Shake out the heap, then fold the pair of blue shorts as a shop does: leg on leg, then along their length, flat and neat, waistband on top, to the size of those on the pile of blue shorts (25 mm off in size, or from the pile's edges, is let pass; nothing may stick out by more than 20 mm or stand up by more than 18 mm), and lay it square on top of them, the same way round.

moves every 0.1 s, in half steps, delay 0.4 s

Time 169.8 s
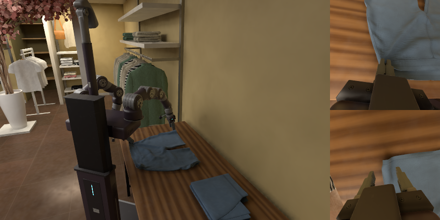C521 R511707665519598506534499406061e478606612 L427712612565574515522500403006e401602615

hold
R496504497
R496514497
R495522498
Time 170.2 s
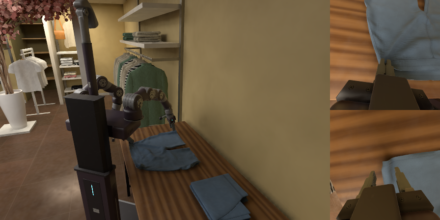C521 R512708665519598506532500405055e479607612 L427712612565574515522500403006e401602615

R495526498
R495526498500500500497
R496526497500500500497
R496518497
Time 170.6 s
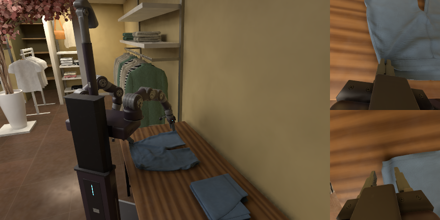C521 R511710665520598507532500405052e478609612 L427712612565574515522500403006e401602615

R497508499
hold
hold
hold
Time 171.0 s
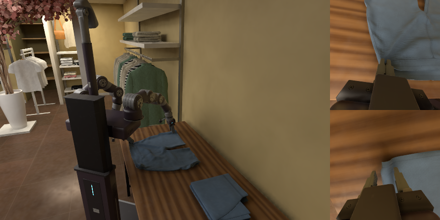C521 R511716665519598507532500405049e478616611 L427712612565574515522500403006e401602615

hold
hold
hold
hold
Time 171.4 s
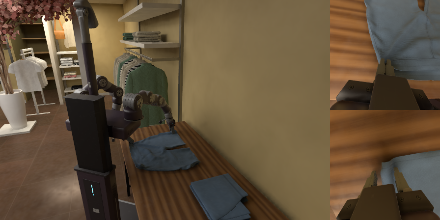C521 R511717665520598507532500405049e478618611 L427712612565574515522500403006e401602615

R496496497
hold
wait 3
R499498498
R499500498
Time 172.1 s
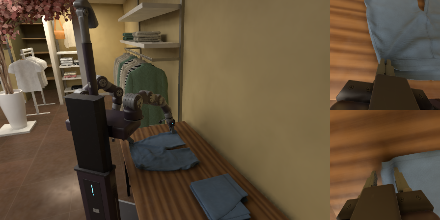C521 R511717665520598507532500405049e477617611 L427712612565574515522500403006e401602615

R499502498
R499500498500500500496
R500498496
R499498494502500499496
R499498494502500499496
R499496494499500498496
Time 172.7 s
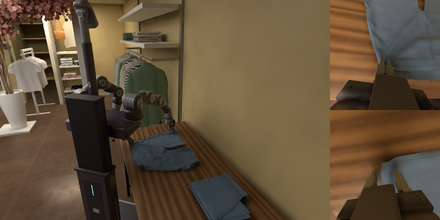C521 R511718665520598507532500405049e478619611 L427712612565574515522500403006e401602615

R499496494499500498496
R499498494500500500496
R501498493500500500496
R501498493500500500496
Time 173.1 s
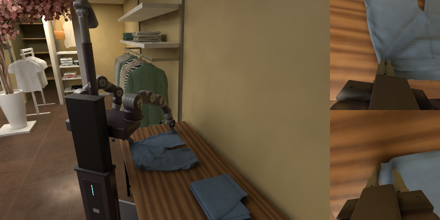C521 R511718664520598507532501405041e478618611 L427712612565574515522500403006e401602615

R499500494500500500496
R499500494500500500496
R500500496500500500496
R499502498500500500496
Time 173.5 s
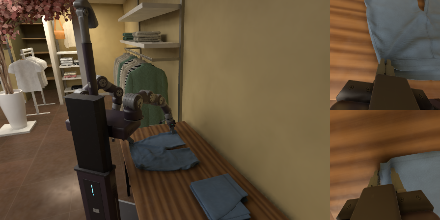C521 R511718663520598507533500405033e478617611 L427712612565574515522500403006e401602615

R497502499500500500496
R497500499
R499500498500500500496
hold
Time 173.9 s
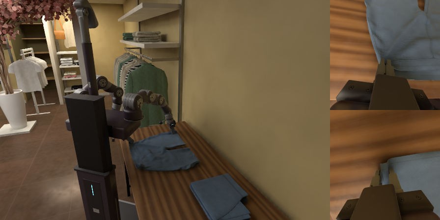C521 R512718663520598507533500405025e478617610 L427712612565574515522500403006e401602615

R496500497500500500496
hold
R497500499502498499497
hold
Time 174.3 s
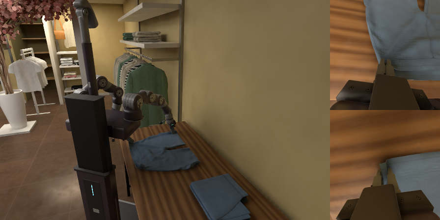C521 R512718663520598507532500405017e478617610 L427712612565574515522500403006e401602615

R498500496500500500497
hold
R499500498500500500497
hold
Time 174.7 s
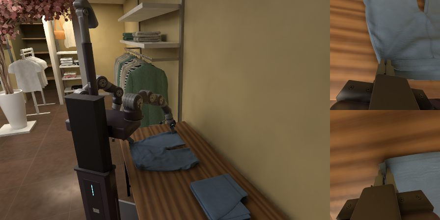C521 R512718663520598507533500406011e478617610 L427712612565574515522500403006e401602615

hold
hold
hold
hold
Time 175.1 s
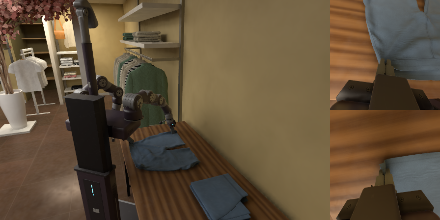C521 R512718663520598507533500406006e479617610 L427712612565574515522500403006e401602615

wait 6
R499478494501500497500 L499494498505510506500
R499454489 L498488496511518512500
R500438487501500497500 L499486494514522513500
R501436481501500497500 L499486494514524513500
R502434478501500497500 L499486494514524513500
R501434477501500497500 L500484496514522513500
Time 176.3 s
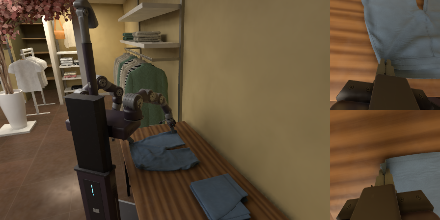C521 R512714662521598507533500406006e479610611 L427711612563577514516505401006e401600615

R504432473 L500486496514522513500
R507428469498502496500 L501486493512524514500
R507426465500502496500 L501484493513526511500
R507426462 L500484491513530511500
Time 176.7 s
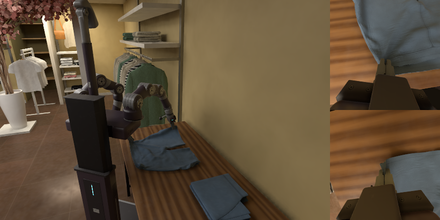C521 R513703658523597509533501406006e480598611 L427708611558580512500514401005e403595614

R508430460499500498500 L500484491513532511500
R508436460501500497500 L501484493512532510500
R509446461 L500484491512532510500
R507452462503500501500 L500484491514532509500
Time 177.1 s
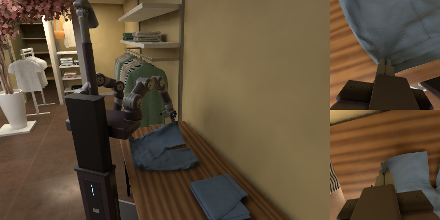C521 R514688652525596509533501405006e480582607 L427706610553585509481523405005e405589611

R508456464505500502500 L500484491514532511500
R509460461505500502500 L502484490513532511500
R509464461504500503500 L502484490512532510500
R510468463504500503500 L502484490512532510500
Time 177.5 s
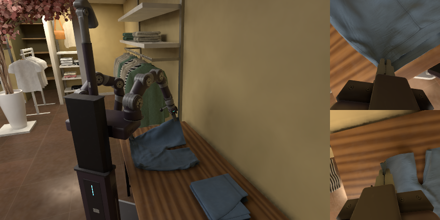C521 R517676644526596510533501406006e480568601 L428702608548588505457529414005e405584610

R508474464505500502500 L502482490512532510500
R508480467505500502500 L501484488512530510500
R504488478 L499488494508518507500
R502494490
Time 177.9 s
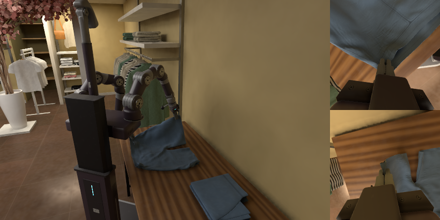C521 R519669636524596514533506406006e481559594 L428699606542591503436532430005e407579607

hold
L497500499
hold
hold
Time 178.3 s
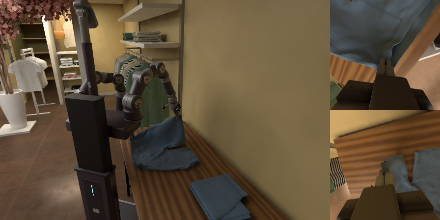C521 R521666631523596517533509406006e483554589 L429697605537593503423532444005e407574603

hold
hold
hold
hold
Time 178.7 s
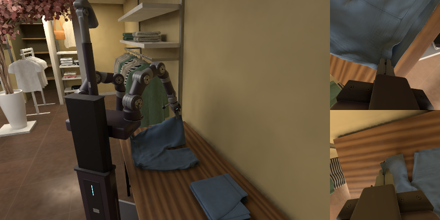C521 R521666631523596517533509406006e483554589 L429697605537593503424532444005e407574603

hold
B498499500
B491494500
B481486500
B471479500
B462472500
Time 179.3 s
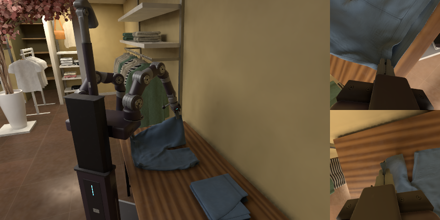C521 R521666631523596517533509406006e483554589 L429697605537593503424532444005e407574603

B454467500
B449464500
B447462500
B447462500
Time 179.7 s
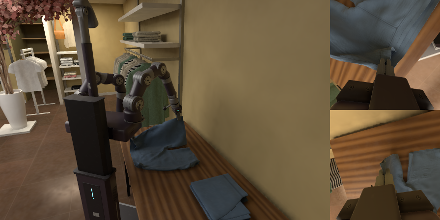C521 R524666621523596517533508406006e486553580 L432697595537593502424532444005e410574595

B449464500
B454467500
B461472500
B469478499
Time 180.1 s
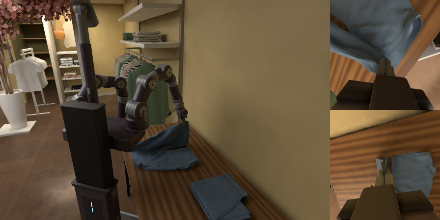C521 R533665595523596517533509406006e494553556 L441697569537593503424532444005e419574571

B478485499
B489492500
hold
hold
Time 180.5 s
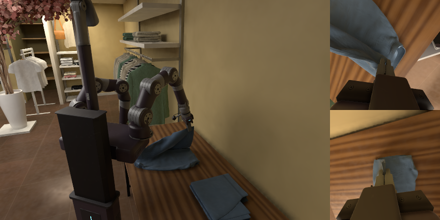C521 R541665573523596517533509406006e502554534 L449697547537593503424532444005e426574548

hold
hold
hold
hold
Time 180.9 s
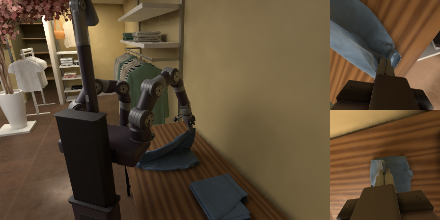C521 R542665568523596517533509406006e504554527 L450697542537593503424532444005e429574541

hold
hold
hold
hold
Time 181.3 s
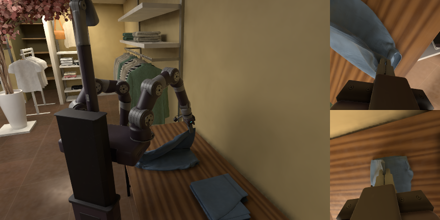C521 R542666569523596517533509406006e504554527 L450697543537593503423532444005e429574541

hold
hold
hold
L497498499
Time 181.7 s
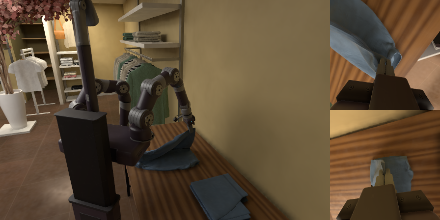C521 R542666569523596517533509406006e504554527 L450697543537593502424532444005e429574541

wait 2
R501508488506500503500 L497498495505512502500
R505518479511498508500 L498498492511524503500
R509522475514498509500 L499498489513530504500
R511520474513500507500 L499500489515530503500
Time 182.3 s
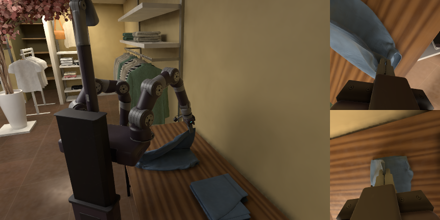C521 R542666569523596517533509406006e504554527 L450697543537593503424532444005e429574541

R511522474513500507500 L497500490514530502500
R508522476515498508500 L496500493513530502500
R506524477515498508500 L495500491513530504500
R508526476515500508500 L497502490515530503500
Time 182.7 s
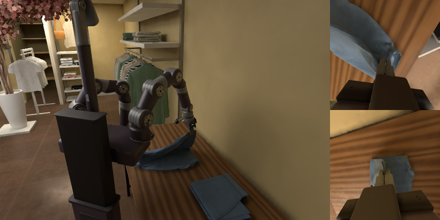C521 R544669566519595523533516407006e509554525 L450697542535593503416533457005e429574539

R508530476515500508500 L499502489515530503500
R506530477515498508500 L500502491513530504500
R505530475515498508500 L500502491513530504500
R507532474514500506500 L497502490514530502500
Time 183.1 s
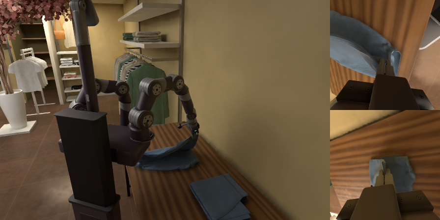C521 R546674561513594532532527409006e510563516 L450697540534594505408534481005e429574537

R507536474513500504500 L497502490514532502500
R507538474513500504500 L497504490514532502500
R508540476515500503500 L497506490513530502500
R509540478515500503500 L497508490513530502500
